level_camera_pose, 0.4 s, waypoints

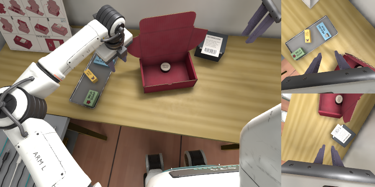R 359 440 399, 0 100 2, -12 -2 99, 26. L -139 533 367, -14 98 15, 69 -1 72, 57. Base. Camera 643, -7 92 39, 100 8 0
R590610350500600502488498599026 L465633342486598515569499572057 B500500500

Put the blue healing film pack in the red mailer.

L441643362481598506533500595062
